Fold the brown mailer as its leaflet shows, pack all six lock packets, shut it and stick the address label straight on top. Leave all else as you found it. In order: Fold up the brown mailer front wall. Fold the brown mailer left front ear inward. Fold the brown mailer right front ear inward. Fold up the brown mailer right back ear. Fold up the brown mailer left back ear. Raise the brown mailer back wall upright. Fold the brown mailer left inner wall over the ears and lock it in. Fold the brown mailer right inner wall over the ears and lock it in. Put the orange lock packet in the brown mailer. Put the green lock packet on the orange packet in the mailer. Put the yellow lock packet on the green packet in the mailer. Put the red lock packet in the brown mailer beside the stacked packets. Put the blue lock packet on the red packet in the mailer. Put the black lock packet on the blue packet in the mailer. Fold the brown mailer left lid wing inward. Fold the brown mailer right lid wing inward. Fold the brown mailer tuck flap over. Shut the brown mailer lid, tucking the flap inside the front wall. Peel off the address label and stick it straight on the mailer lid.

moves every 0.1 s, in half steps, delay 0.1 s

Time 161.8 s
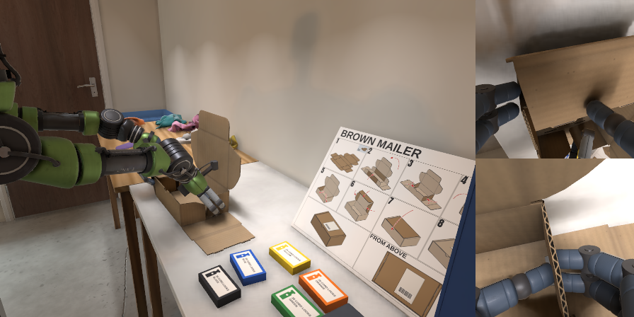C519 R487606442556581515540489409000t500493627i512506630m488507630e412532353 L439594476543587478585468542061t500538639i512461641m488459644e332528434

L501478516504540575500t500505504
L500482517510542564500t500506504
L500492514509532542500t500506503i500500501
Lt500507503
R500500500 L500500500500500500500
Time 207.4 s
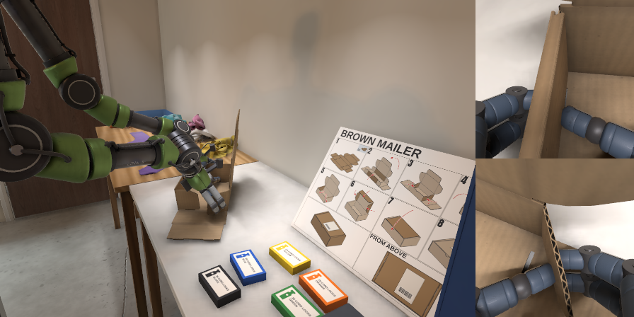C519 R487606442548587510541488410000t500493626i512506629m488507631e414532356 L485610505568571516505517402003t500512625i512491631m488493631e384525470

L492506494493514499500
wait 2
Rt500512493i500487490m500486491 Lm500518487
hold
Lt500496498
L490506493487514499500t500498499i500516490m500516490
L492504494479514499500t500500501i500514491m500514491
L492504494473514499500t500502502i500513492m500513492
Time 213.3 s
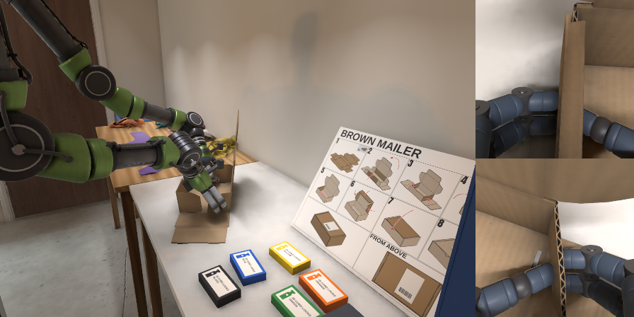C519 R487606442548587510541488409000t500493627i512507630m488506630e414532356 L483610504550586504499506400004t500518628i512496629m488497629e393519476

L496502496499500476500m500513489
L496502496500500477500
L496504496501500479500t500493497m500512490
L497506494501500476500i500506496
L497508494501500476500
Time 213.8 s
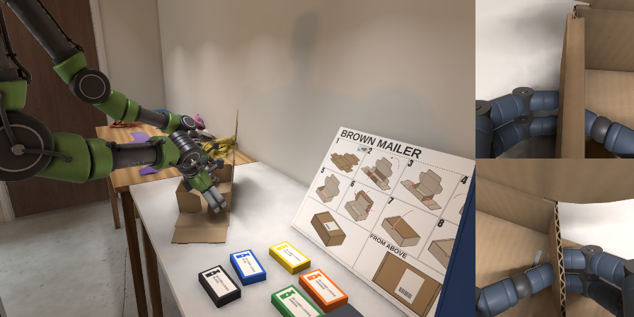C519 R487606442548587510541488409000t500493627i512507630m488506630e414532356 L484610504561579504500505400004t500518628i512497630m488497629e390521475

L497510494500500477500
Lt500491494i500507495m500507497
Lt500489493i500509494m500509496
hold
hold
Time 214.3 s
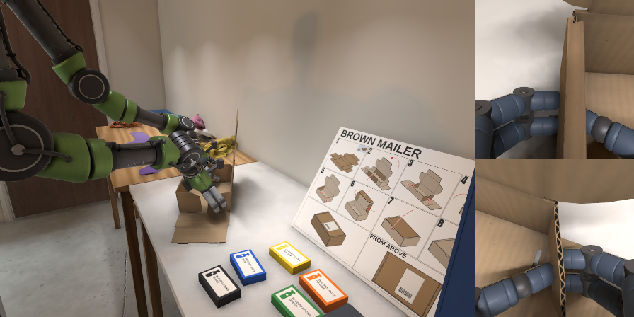C519 R487606442548587510541488409000t500493627i512507630m488506630e415532357 L484609504564577504500505400004t500519629i512497630m488498629e389521475

Lt500490494i500508495m500508496
Lt500491495m500507497
Li500507496
Lt500492495i500506496m500506497
Lt500492496
hold
hold
Lt500493497i500505497m500505498
Lt500494497i500504497m500504498
Lt500495497
hold
Li500504498m500503499
Lt500495498i500503498
L493512493501500484500
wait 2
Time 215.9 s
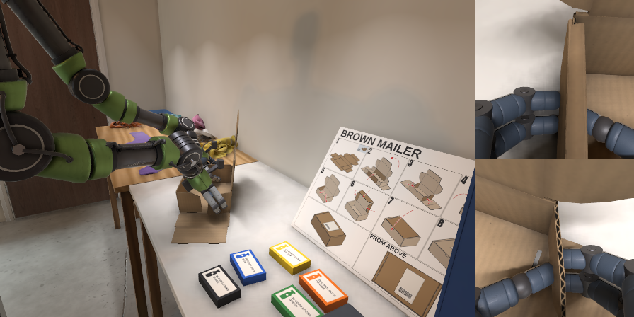C519 R487606442548587510541488409000t500493627i512507630m488506630e415532357 L484609504564576503500505400005t500520629i512497631m488498630e389521475

hold
L494512492501498487500t500496498
L494512492501498490500t500497498i500502498m500502499
Lt500497499
L494512492501498493500i500502499
Rt500512492m500487492 L494512492501498493500t500498499m500501500
L494512492501498496500i500502499
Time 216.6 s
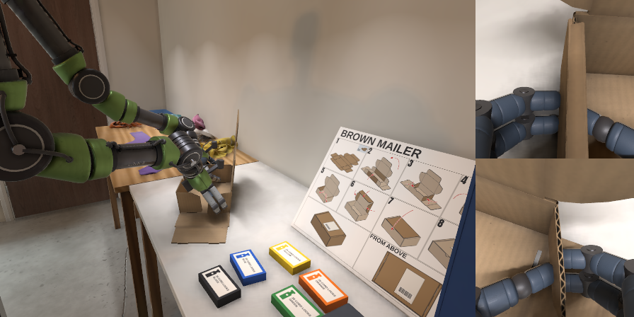C519 R487606442548587510541488409000t500493627i512507630m488506630e415532357 L484609504564577503499505400006t500520629i512497630m488498630e389521475

L494512492501498496500
L496512493501498499500
hold
L496510493
L496510493501498493500
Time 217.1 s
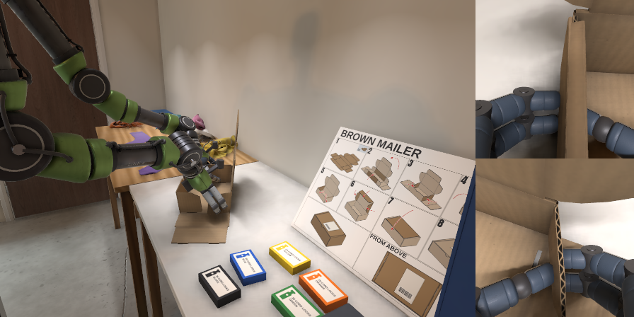C519 R487606442548587510541488409000t500493627i512508630m488506631e415532357 L484609504562578503499505400006t500520629i512497631m488498630e390521476

L496510493501498490500
L496510493501498487500m500502499
L496510493501498484500
L494512492503498483500
L493512493503500483500
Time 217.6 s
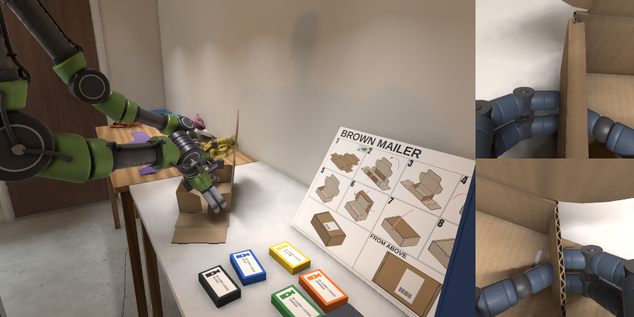C519 R487606442548587510541488409000t500493627i512507630m488506631e415532357 L484609504564577503499504400006t500520629i512497631m488498630e389521476

hold
hold
L493514493501498487500
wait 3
R497502500500500494500 L493514490503498486500
R496502501500500492500 L493514490504498484500
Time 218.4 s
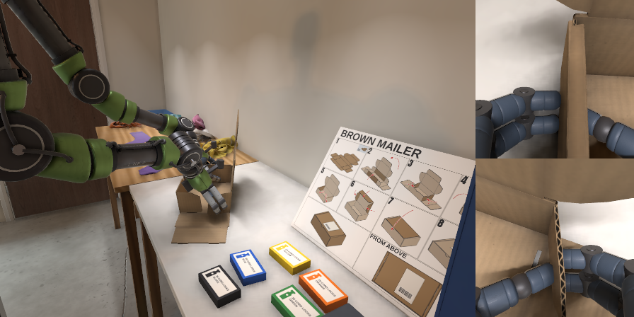C519 R488606442548587510541488409000t500493627i512507630m488506631e415532357 L484609504566575503499505400006t500521629i512497631m488498630e389521476

R496504501500500489500 L493514490508498483500
R494504500500500489500 L493514490513498482500
R494506500500500489500 L492514492516498482500
R494506500500498492500 L492516492516498482500
L492516492514498480500t500497499i500501499
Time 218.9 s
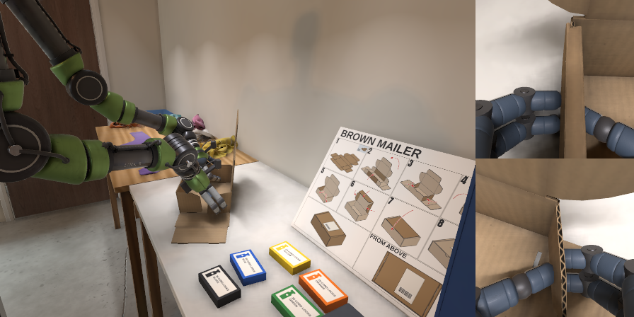C519 R487606442553584510539486409000t500493627i512508630m488505630e414532355 L484608505567574506499509400007t500522629i512497630m488499630e387522474

L492518489511498480500
hold
R496506499499500499500
hold
hold
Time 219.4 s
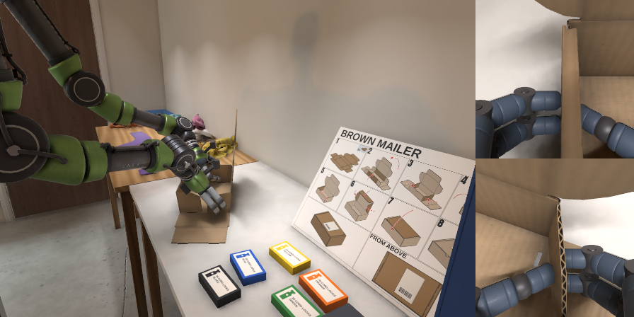C519 R487606442555583510539485409000t500493627i512508631m488505630e413532355 L485608505568573508497513401007t500522630i512498630m488499630e386523473

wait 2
R496504499t500506496i500491495m500493496 Lt500494498i500502499
R496502499t500500501i500499500m500499500 Lt500491496i500504497m500503498
R496500501t500499500i500501500m500501500 Lt500490495i500505497m500504497
Rt500498500i500502500m500503500
R497500503t500496499i500503499m500503499 L490520490
R497500503501500501500t500491500i500508499m500510499
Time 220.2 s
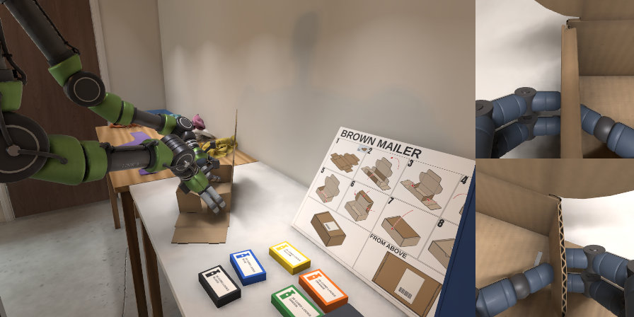C519 R487606442555583510539484409001t500491627i512510631m488507631e413532355 L485608505568573508497513401005t500522629i512498630m488500629e387523473

R496496507516508510500t500481501i500517499m500518500
R492494508527518518500t500485502i500514500
R480492509524526521500
R466492509516530518500
R448494507506534517500t500499501
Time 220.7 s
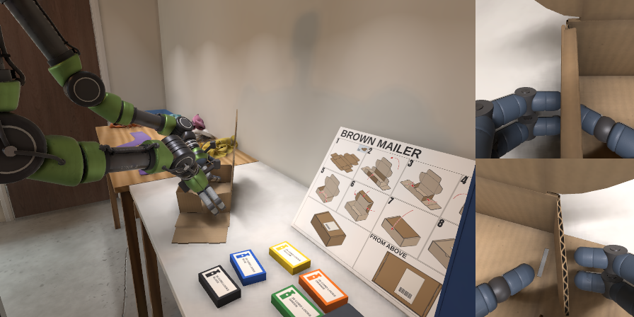C519 R486606443550585514533496406034t500474629i512525631m488525631e413532354 L485608505568573508497513401005t500522629i512498630m488501629e386523473

R435494506500536517500
R429494503499534518500
R431496504499530518500
R442498504499524516500
R458500506500518511500
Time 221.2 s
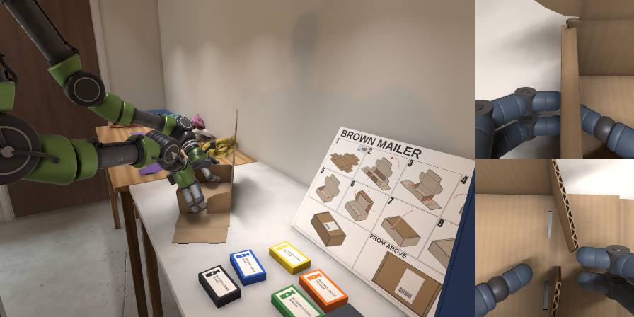C519 R474605444542591505512500401036t500473630i512526631m488526631e412532351 L485608505568573508497513401005t500522629i512498630m488501629e386523473

R473500504
R486500503500506503500
hold
hold
hold
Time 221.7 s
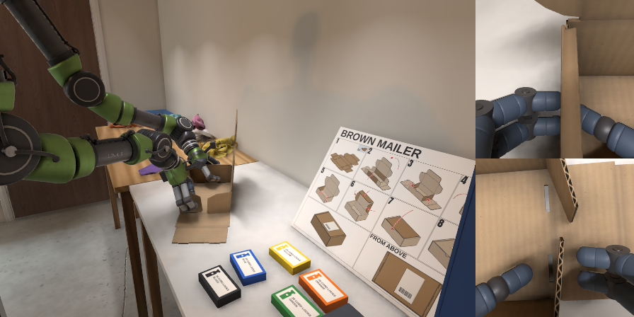C519 R468605445538593502504500400036t500473630i512526631m488526631e412532351 L485608505568573508497513401005t500522629i512498630m488501629e386523473

hold
Rt500504500i500496500m500496500
R500500500500498500500t500505500i500495500m500495500
Rt500505500i500495500m500495500
Rt500505500i500495500m500495500
Rt500505500i500495500m500495500
Rt500505500i500495500m500495500
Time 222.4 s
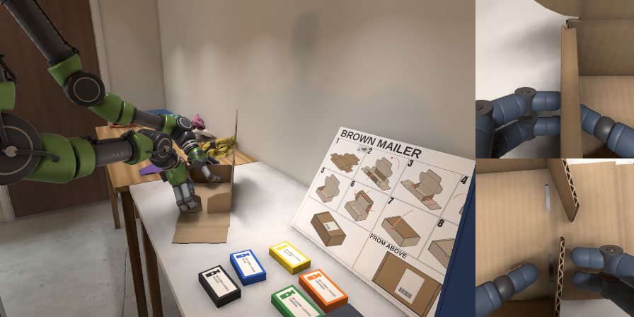C519 R468605445538593502504500400026t500478630i512521631m488521631e412532351 L484608505568573508497513401005t500522629i512498630m488501629e386523473

Rt500505500i500495500m500495500
Rt500505500i500495500m500495500
Rt500505500i500495500m500495500
Rt500505500i500495500m500495500
Rt500505500i500495500m500495500
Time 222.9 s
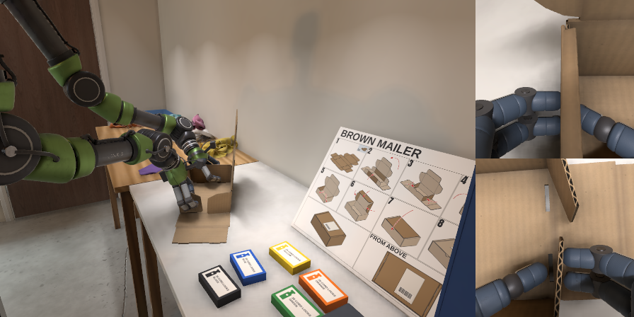C519 R468605445538593502504500400011t500486630i512514631m488514631e412532351 L484608505568573508497513401005t500522629i512498630m488501629e386523473

Rt500505500i500495500m500495500
Rt500505500i500495500m500495500
Rt500501500i500499500m500495500
R500502500499500504500t500503498i500497498m500498499
R501504501500500508500t500509493i500492495m500494496
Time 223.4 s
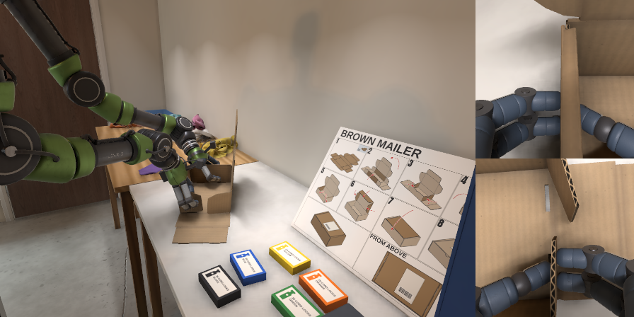C519 R468605445538593502504500400000t500491630i512509631m488507631e412532351 L484608505568573508497513401005t500522629i512498630m488501629e386523473

R503508500499500513500t500515487i500488492m500490492
R504508501499500516500t500516487i500488492m500489492
R503510500499500518500t500515489i500488493m500489493
R504512499500500520500i500488494
R503512500500500517500
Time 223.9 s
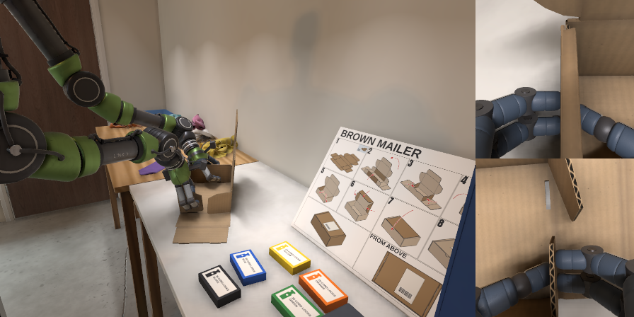C519 R469606445530595501504500400000t500492628i512508629m488507630e413532353 L484608505568573508497514401005t500522629i512498630m488501629e386523473

hold
R500508497499500507500
hold
R500506497500500503500
hold
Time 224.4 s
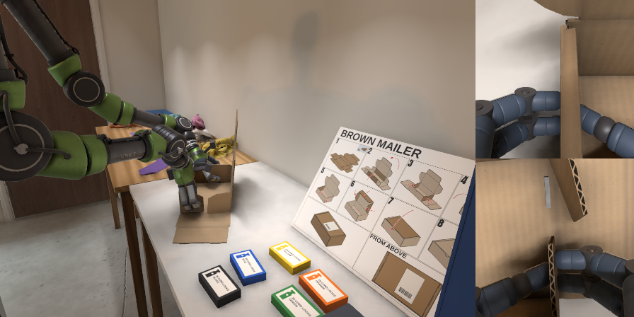C519 R469607445523597501504500400000t500493628i512507629m488507630e414532356 L484608505568573508497514401005t500522629i512498630m488501629e386523473

hold
hold
L489520489504494490500
L486520489506492497500
L486518486507490501500
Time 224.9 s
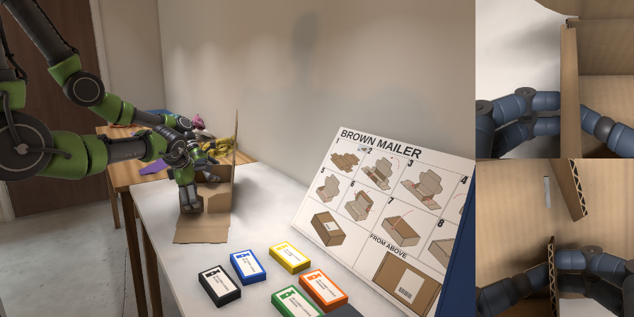C519 R469607445523597501504500400000t500493628i512507629m488507630e414532356 L484608505567574509498514401005t500521629i512498630m488501629e386523473

L489518486508492503500
L490516484510494499500
R497504497 L491516483508496494500
Ri500489494m500488492 L490516484508496489500
L492516486507498484500
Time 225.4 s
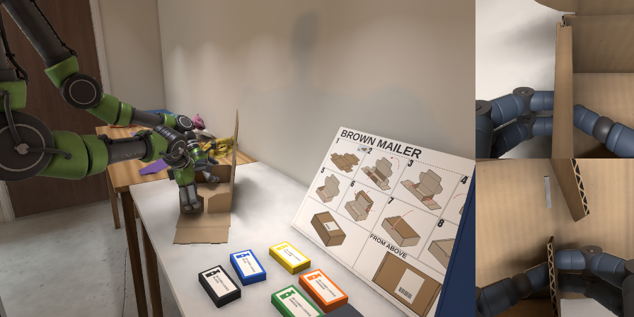C519 R469607445522597501504500400000t500493628i512507629m488507630e414532356 L484609504564576513500517401005t500520629i512497630m488499629e385524471

L493516487506500480500
L492518489504500476500
L492518489504500476500
L492520489504500473500
hold
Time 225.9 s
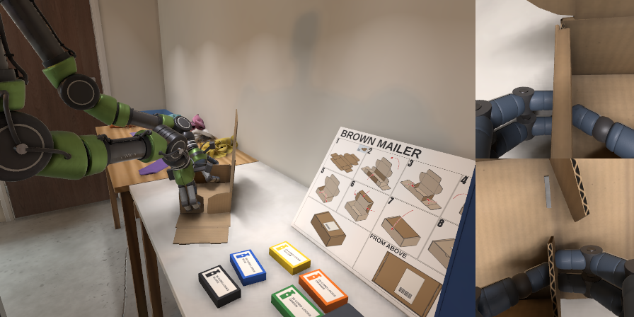C519 R469607445522597501504500400000t500493628i512507629m488507630e414532356 L484608504567573513499518402005t500520629i512497631m488499629e384525470

hold
hold
hold
hold
L490522487501496487500t500488493i500510494m500507496
L487522487501492496500t500484490i500513491m500510493
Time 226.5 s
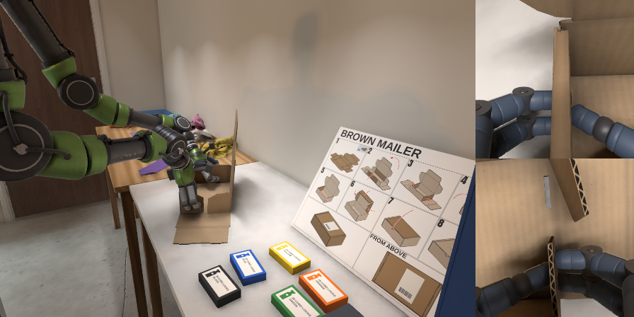C519 R469607445523597501504500400000t500493628i512507629m488507630e414532356 L484608504568572513499519402005t500520629i512496631m488500629e384525470

L487522487500492500500t500483489
R499502499 L487518487501492501500
R499502496500496500500t500514491i500489495m500487492 L483518486501492501500t500484490
R500502492500492500500 L477518483503488500500
R503500486503486500500 L465518479503484500500t500484491m500511493
